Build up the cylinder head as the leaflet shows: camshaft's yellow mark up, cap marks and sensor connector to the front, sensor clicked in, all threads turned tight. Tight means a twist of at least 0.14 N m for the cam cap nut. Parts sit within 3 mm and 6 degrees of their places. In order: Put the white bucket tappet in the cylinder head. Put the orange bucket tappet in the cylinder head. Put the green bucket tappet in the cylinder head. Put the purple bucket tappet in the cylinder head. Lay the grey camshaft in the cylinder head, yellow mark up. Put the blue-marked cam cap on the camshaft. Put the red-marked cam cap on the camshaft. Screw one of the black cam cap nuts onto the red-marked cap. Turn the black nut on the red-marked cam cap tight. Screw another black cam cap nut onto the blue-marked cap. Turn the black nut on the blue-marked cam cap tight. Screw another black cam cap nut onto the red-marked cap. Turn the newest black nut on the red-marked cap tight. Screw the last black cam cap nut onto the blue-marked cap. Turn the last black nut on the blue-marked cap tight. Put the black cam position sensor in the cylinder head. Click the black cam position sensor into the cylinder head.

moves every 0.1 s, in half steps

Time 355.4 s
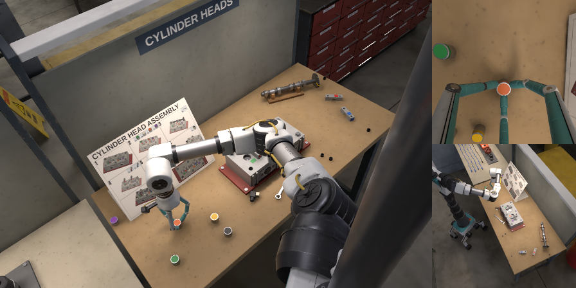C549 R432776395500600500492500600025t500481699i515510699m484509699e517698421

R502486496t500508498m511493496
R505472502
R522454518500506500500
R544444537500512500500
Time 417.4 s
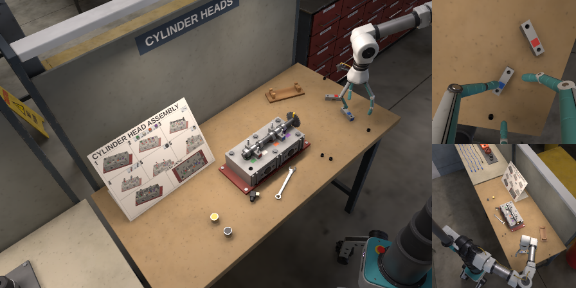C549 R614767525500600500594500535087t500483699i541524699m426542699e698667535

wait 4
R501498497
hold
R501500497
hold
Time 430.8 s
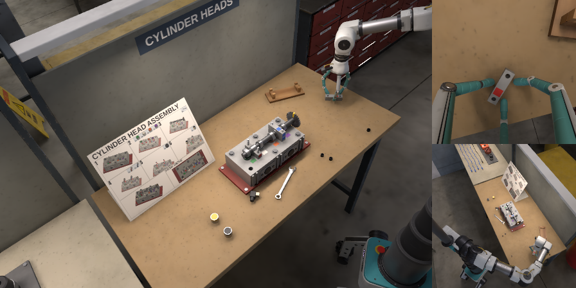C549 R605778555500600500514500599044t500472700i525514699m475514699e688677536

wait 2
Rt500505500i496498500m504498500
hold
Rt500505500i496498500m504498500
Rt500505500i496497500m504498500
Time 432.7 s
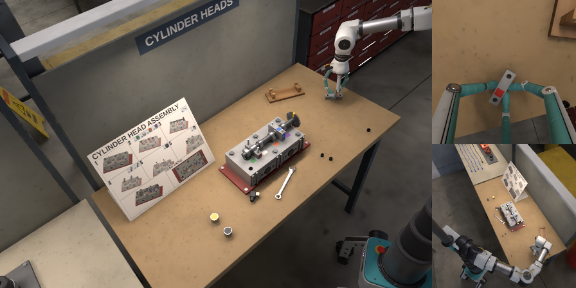C549 R605777555500600500514500599016t500481699i509509697m493509697e688676536

R471450468500506500500m503488498
R445440444500512500500
R422434423500516500500i499492498m502488497
R405430406500520500500e430516503
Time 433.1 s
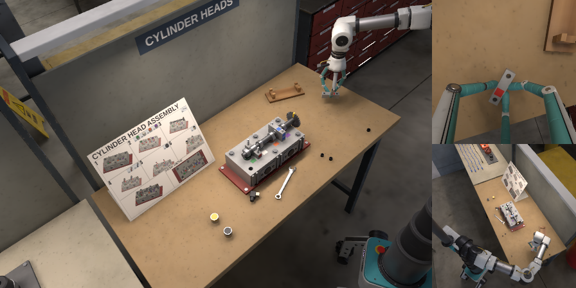C549 R597768548500600500520501598017t500481699i510508698m492508698e684677537

R397428400500522500500i500492499m501488497
R396428398500524500500
R396428398500522500500
R396428398498522501500i501492499m501488498
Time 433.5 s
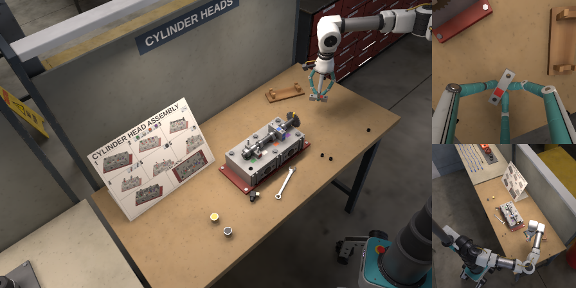C549 R579756531500600499533501594017t500480699i510508698m492508698e668680536

R396428398498522501500
R398428397498524501500
R398428397500524500500i502492499
R398428397500524500500
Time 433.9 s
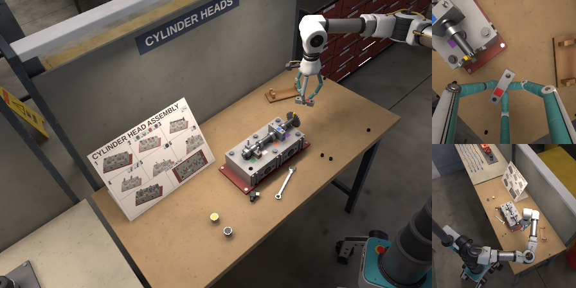C549 R560744513499600498546502589017t500480700i511507698m492507698e647682532

R395432396500522500500
R394440395498522501500
R392452391499524503500
R389470390501524502500
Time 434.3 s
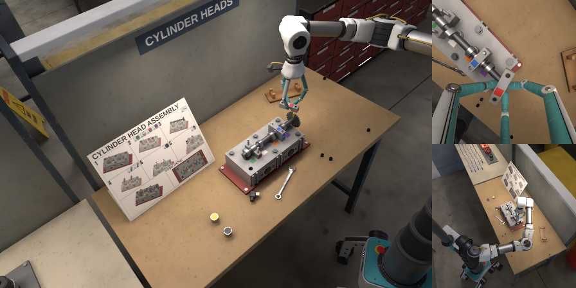C549 R541733495499600498558502582017t500480700i511507698m492507698e625680523

R388488389501524502500
R388506389501524502500
R389522390499524503500
R399532399499522503500
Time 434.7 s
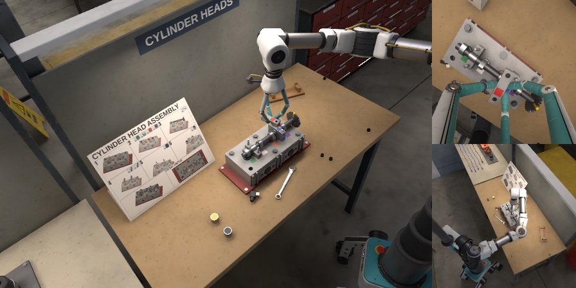C549 R521734476499600498569502572017t500480700i511507698m492507698e605678506

R413532411499518503500
R433526430500514504500
R453518451502510503500
R474510471
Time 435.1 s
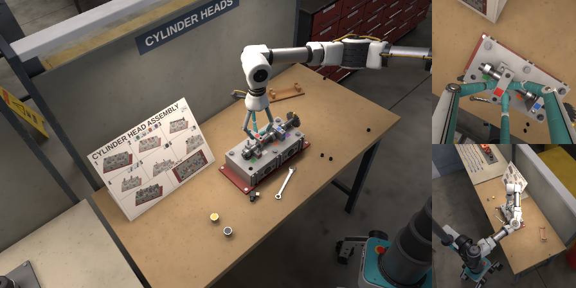C549 R508739463498600498576503565017t500479700i511507698m492507698e594678492

hold
R497498495
hold
hold
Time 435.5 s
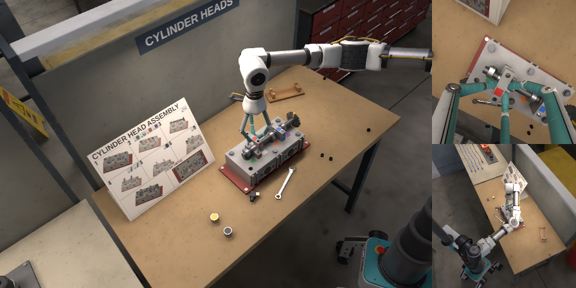C549 R506740462498600498576503564017t500479700i511507698m492507698e593678490

R502506495499506503500t500515495m500489498
R501516493499508503500
R503524494500508500500
R502528495
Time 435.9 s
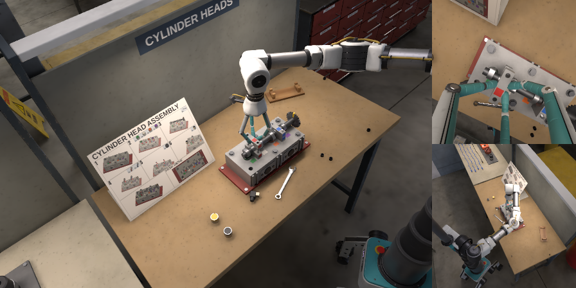C549 R506742461497600498579504562017t500480699i511507698m492507698e593679491

R502530495
R502530496
R502526496
R501524497
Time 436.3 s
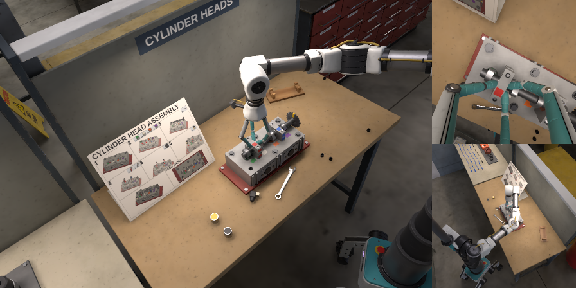C549 R506748461497600498579503561017t500480699i511507698m492507698e593682490

R501514497
hold
hold
hold
R501498497t500508498i501496500m500494499
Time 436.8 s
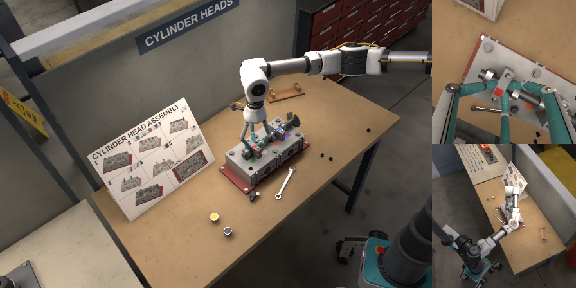C549 R506750461497600498579503561017t500480699i511507698m492507698e593682490

Rt500499500i500500501m500500501
Ri501500500m499500500
Rt500499500i502500500m498500500
Rt500498500i503501500m497500500
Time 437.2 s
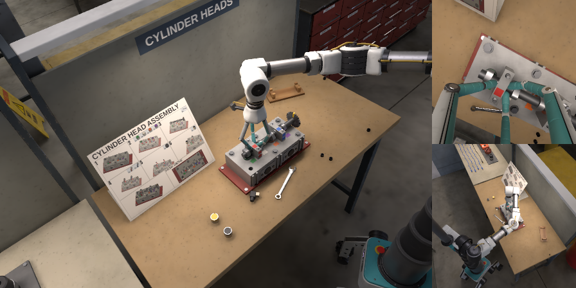C549 R506750461497600498579503561020t500478699i512508698m491509698e593682490

Rt500497500i503501500m497501500
Rt500495500i507503500m489504500
Ri507503501m488504501
Rm492502501
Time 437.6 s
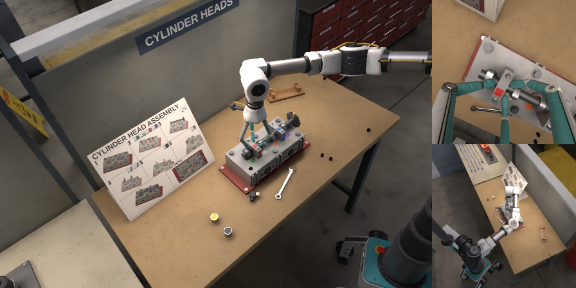C549 R506750461497600498579503561034t500474699i519511698m481512699e593682490

hold
hold
Ri501500500
Rt500498500
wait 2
Rt500498501
R502488496
R502476496
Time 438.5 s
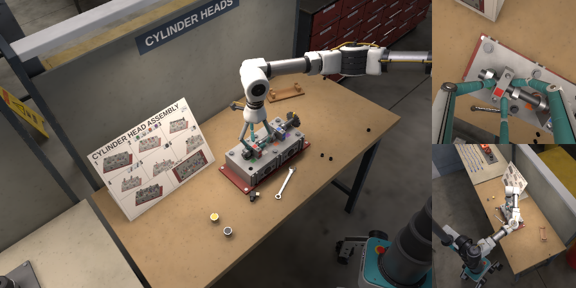C549 R506750461497600498579503561038t500473700i521512699m479513699e593682490

R501462497
R501456497t500502500
R502462499t500503499
hold
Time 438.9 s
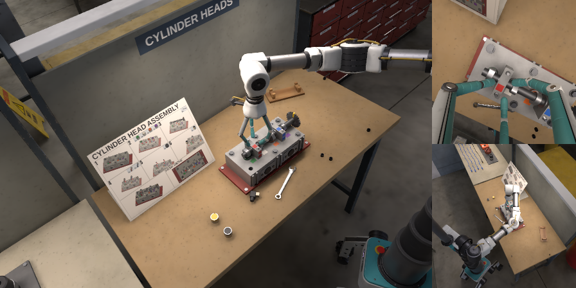C549 R506743461497600498579503561038t500473700i521512699m479513699e593679490

Rt500502500
R502496496
hold
hold
Rt500496501i503502501m497501501
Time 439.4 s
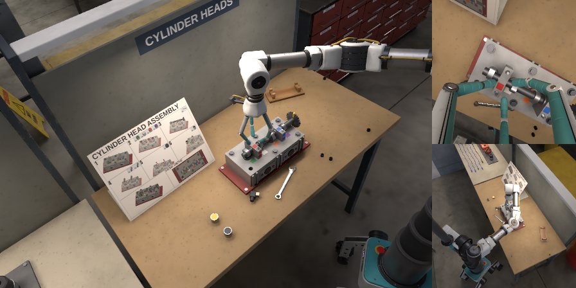C549 R506742461497600498579503561037t500475700i521512699m478513699e593679490

Rt500479505i518511505m482510505
Rt500458504i540523505m460523505
Rt500444499i550529499m449529499
Rt500456496i541524495m459523495
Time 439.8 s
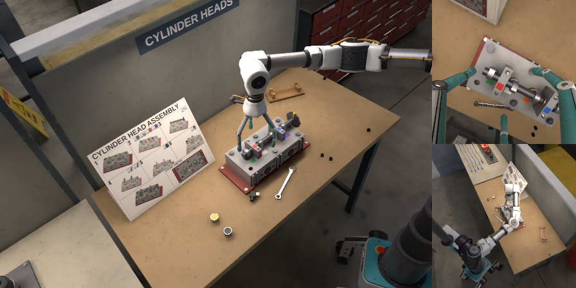C549 R506742461497600498579503561149t500419703i570540703m430540703e593679490

Rt500475496
Rt500491498
hold
hold
R508496498500496500500t500505500i495497500m505498500
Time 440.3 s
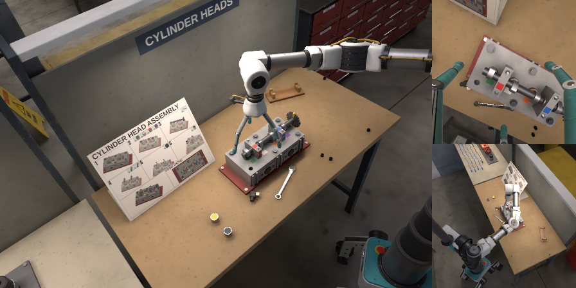C549 R506742461497600498579503561175t500404700i583548700m417548700e593679490

R517494497500490500500t500511500i490494500m510495500
R534492499500480500500t500511499i491495499m509495499
R548488500500472500500t500510499i491495499m508495499
R569482500500460500500t500511500i491494500m509495500
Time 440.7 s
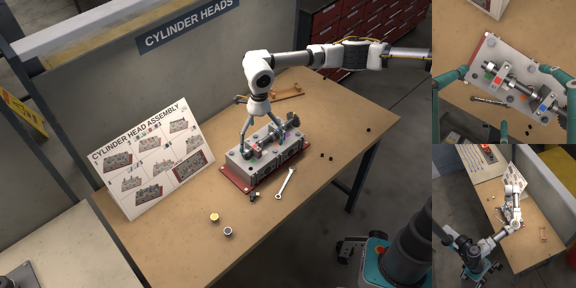C549 R511742461497600498573503569152t500418699i571541699m428541700e596680495

R585480500500450500500t500513500i490494500m510494500
R601480500502438499500t500512500i490494500m510494500e557516564
R613484500501430497500t500512500i490494500m510494500
R617494500501424497500t500512500i489494500m510494500
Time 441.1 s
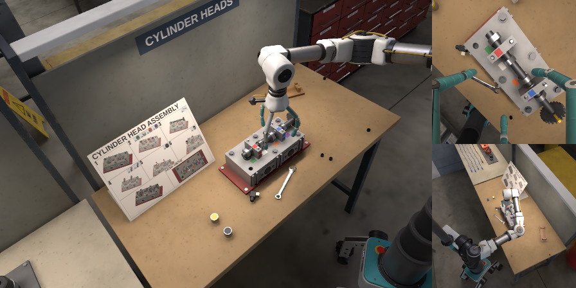C549 R527739462497600498545503589120t500434699i558533699m442534700e606682506

R618506502501422497500t500512500i489494500m510494500
R615526499501420497500t500512500i490494500m510494500
R610540500501420497500t500512500i490494500m510494500
R603558499502422496500t500512496i490494500m510494500
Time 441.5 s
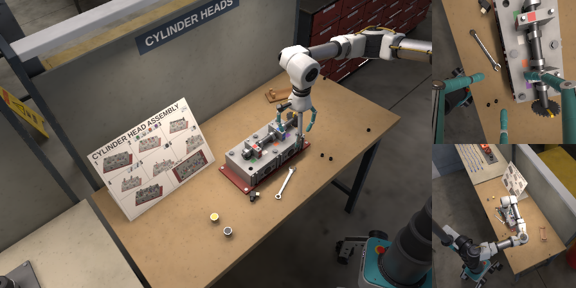C549 R547742462498600498498502600088t500451699i544525699m455526700e618685516

R594570500501422497500t500512485i489494491m510494493
R587580499501424497500t500512475i490494481m511494484
R582586499502428499500t500512475i490494471m510494473
R580588498502428499500t500511485i491495479m509495477
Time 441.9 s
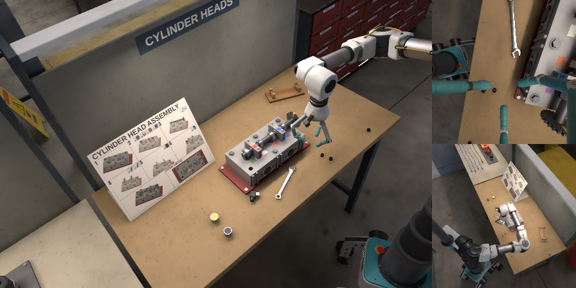C549 R563756463500600499454501589051t500469673i528516679m471516681e629689522

R579588497500430500500t500510494i492495489m508495486
R575584499500434500500i492496498m508495496
R569576500500438500500t500504500i495497499m506497499
R559564499500448500500t500501500i499500499m501500499
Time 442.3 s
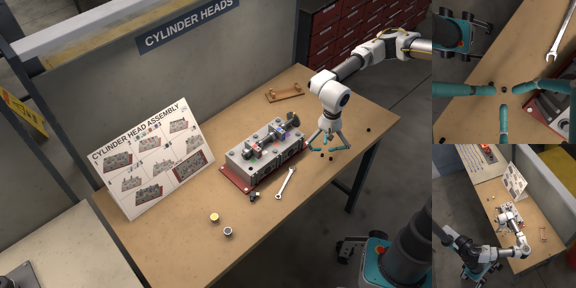C549 R576771463500600499422500563029t500479667i518510668m481510668e639693526

R547552498500458500500t500504499i497498498m503499498
R533536497500470500500t500501500i499499500m502499500
R520522498500480500500t500502499i497498499m503498499
R511510496t500499501i500500501m500500501
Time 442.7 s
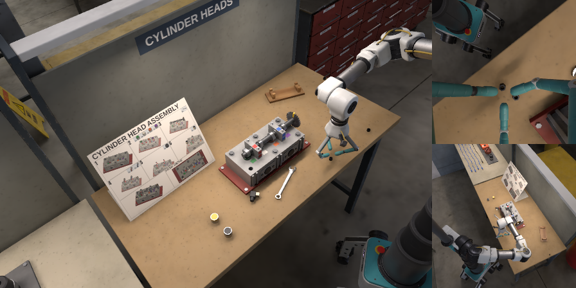C549 R582779463500600499411500545025t500482667i516509667m484509667e643695527

hold
hold
hold
R500498500501492502500
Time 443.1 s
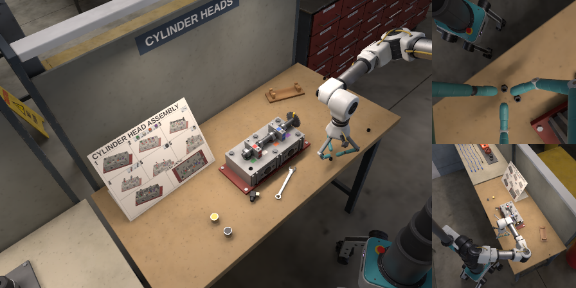C549 R583779463500600499410501544025t500481668i516509667m483510667e644695527

R500502500501482502500
R501506502503470501500
R501514502502466499500
R500524500502474499500
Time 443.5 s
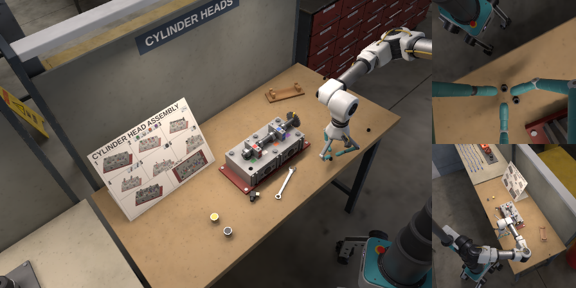C549 R583781464500600500404500528025t500481668i516509667m483510667e644695527

R500534500500486500500
R501536497
R501530497
R501518497
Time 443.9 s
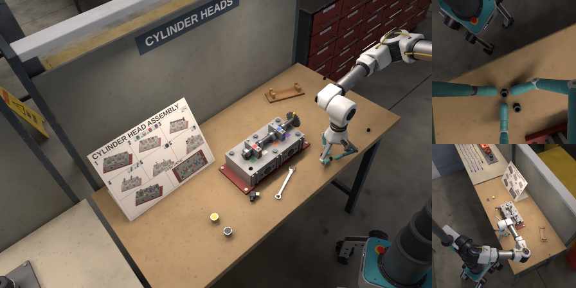C549 R583787464500600500403500524025t500481668i516509667m483510667e644697526

R501508497
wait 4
Rt500499500
R502500499
hold
hold
Rt500502500i498499500m502499500
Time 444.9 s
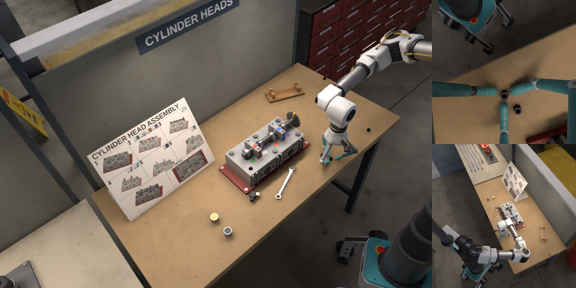C549 R583788464500600500403500524025t500481667i516509667m483510667e644697526

Rt500505500i496498500m504498500
Ri496498500m504498500
Rt500504500i496498500m504497500
Rt500504500i496498500m504497500
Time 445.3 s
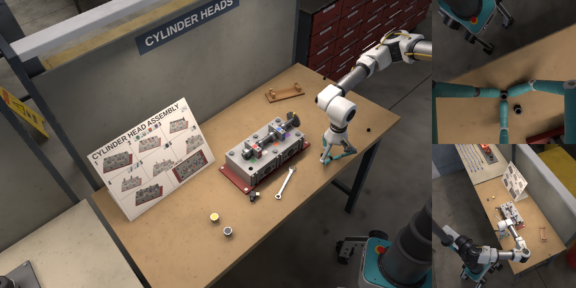C549 R583788464500600500403500524014t500487667i511507667m488507667e644697526

Rt500504501i496498500m504497500
Rt500504501i496497500m504498500
Rt500501499i497498498m503499498
Rt500504496i493496495m507496495
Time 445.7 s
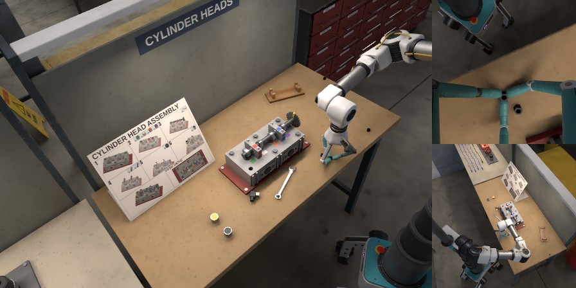C549 R583788464500600500403500524010t500489667i510506668m490506668e644697526

Rt500508494i489494492m511494492
R501496497
R500484496
R495468496
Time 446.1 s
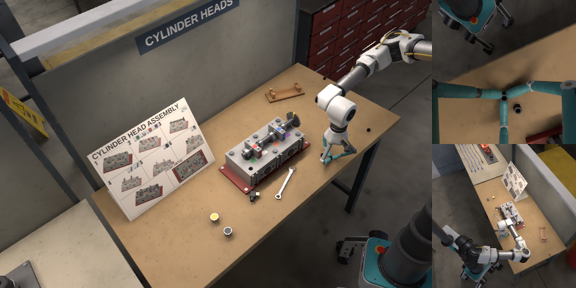C549 R583787464500600500403500524008t500490666i509505667m491505667e644697526

R469446494500498500500
R439428491500494500500
R404414485500492500500
R382406482502490499500
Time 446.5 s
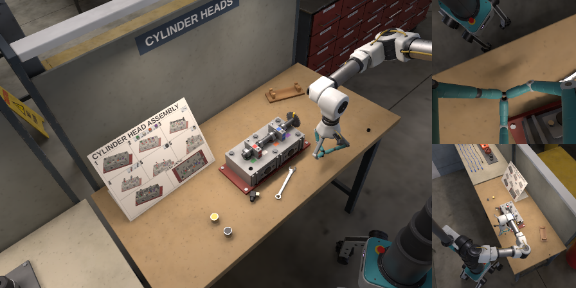C549 R571775463500600500402500521008t500490666i509505667m491505667e637694525

R367398481500490500500
R362396480500488500500
R360400481501488502500
R357408480501488502500
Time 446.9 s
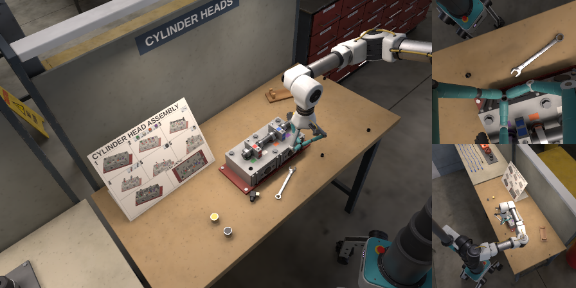C549 R547758460500600500401500514008t500490665i509505667m491505667e619687516

R350426479501488502500
R345444478501488502500
R355468479501488502500
R372486481501490502500
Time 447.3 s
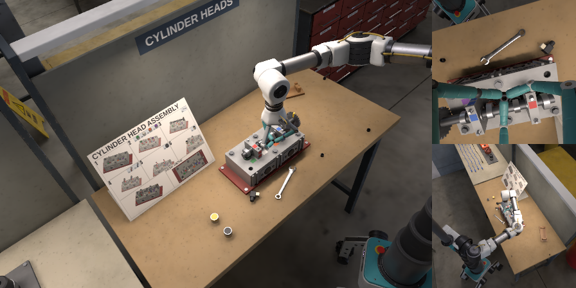C549 R521749457501600500400501507008t500490665i509505667m491505667e600679501

R405498487
R438502492502496503500
R468502495
hold
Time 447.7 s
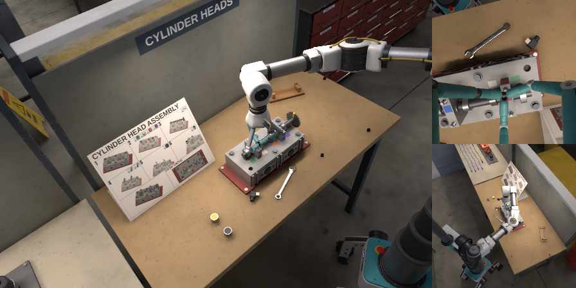C549 R510749455501600500400501504008t500490665i509505667m491505667e592677490

hold
hold
hold
R502504496500492500500
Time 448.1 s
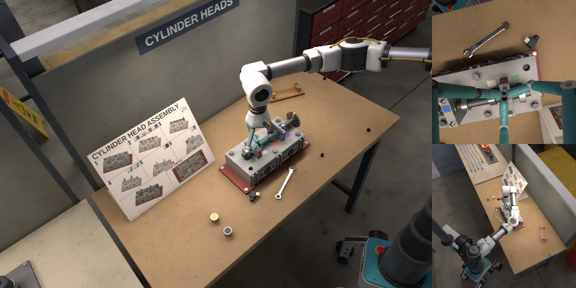C549 R509749455500600500400500504008t500490665i509505667m491505667e592677490

R502510496500486500500
R502516496500482500500
R502518496500482500500
R502516496500486500500t500506497
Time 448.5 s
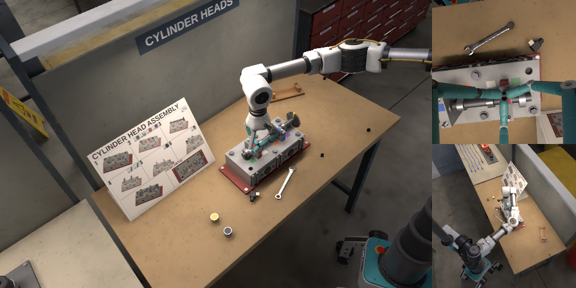C549 R510753455500600500400500494008t500490665i509505667m491505667e592678490

R502514496
hold
hold
R501506497
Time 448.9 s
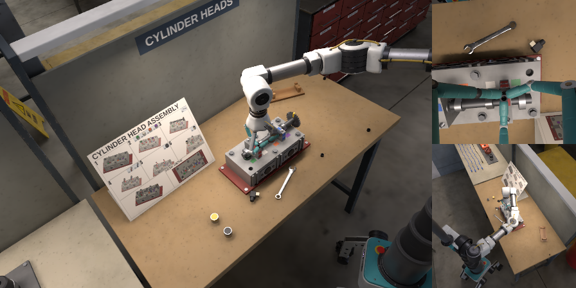C549 R510753455500600500400500492008t500490666i509505666m491505666e592679489

hold
hold
R502496496
R502488496
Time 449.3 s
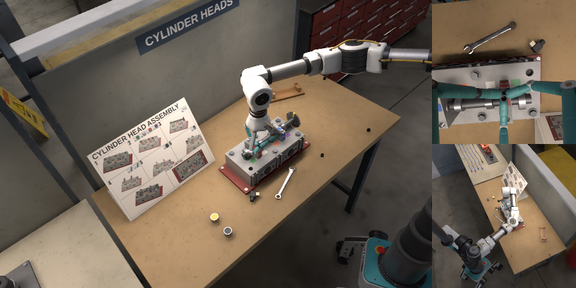C549 R510753455500600500400500492008t500490666i509505666m491505666e592679489

R501480497
R501474497
hold
hold
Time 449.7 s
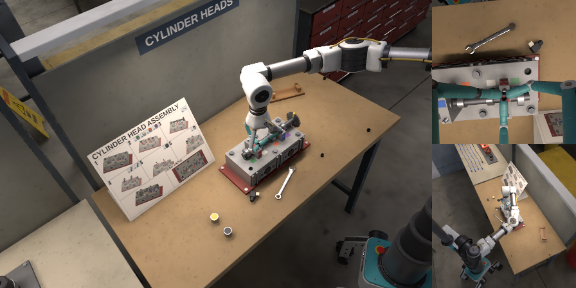C549 R509750455500600500400500492008t500490666i509505666m491505666e592677490

R503496498
hold
hold
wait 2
R501506497
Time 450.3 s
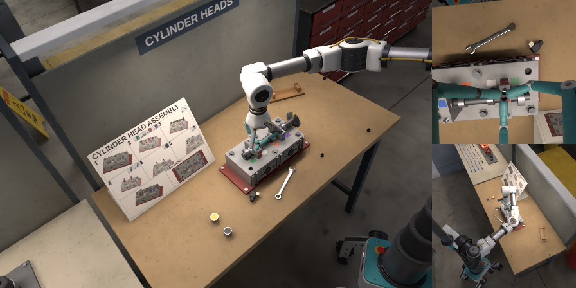C549 R510750455500600500400500492008t500490666i509505666m491505666e592677490

R500514496
R500520496
R500518496
R501512497
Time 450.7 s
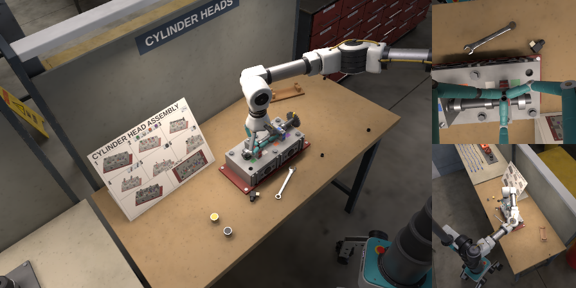C549 R509754455500600500400500492008t500490666i509505666m491505666e592678489

hold
hold
hold
R502498496500510500500
R502498496500526500500
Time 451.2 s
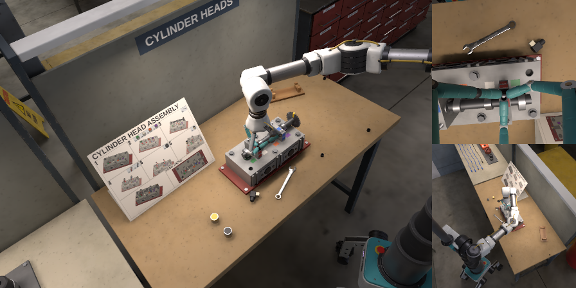C549 R509754455500600500400500493008t500490666i509506666m491505666e592679489

R502498496500550500500
R502498496500574500500
R502498496500602500500e500512496
R502498496500624500500
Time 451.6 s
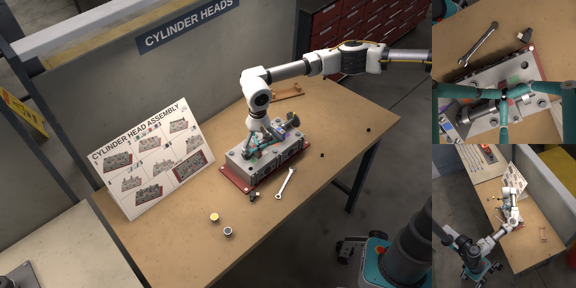C549 R509754455500600500405500533008t500490666i509506666m491505666e592679489

R502498496500638500500
R502498496502642499500
R502498496502644499500
R502498496501644502500t500506498i490494494
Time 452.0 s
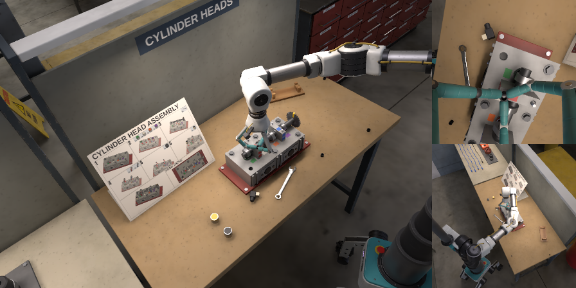C549 R509754455500600500461500592008t500490666i509506666m491505666e592681488

R502498496501644502500e503516498
R502498496501644502500
R502498496500644500500
R502496496500644500500
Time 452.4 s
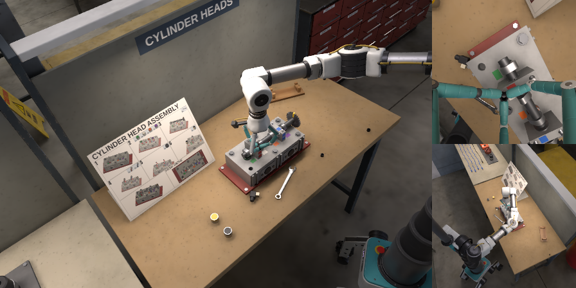C549 R509754455500600500545500589008t500490666i509505666m491505666e593683488

R502496496500644500500
R502496496501644502500
R501496497501642502500m509495495
R501496497500642500500e500516491
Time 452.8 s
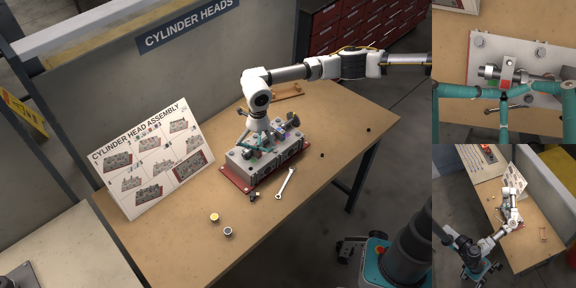C549 R509754455500600500597500523008t500489667i509505667m491505666e593685488

R501496497500644500500
R502498496500644500500
R502498496502644499500
R502498496500644500500
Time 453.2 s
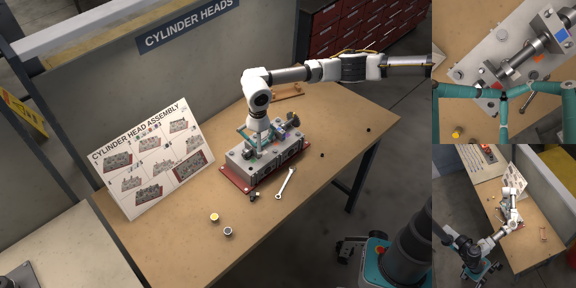C549 R509754455500600500581500441008t500489667i509505667m491505667e593688486

R501498497500644500500
R501498497500644500500
R501498497502644499500e501518486
R502498496502644499500
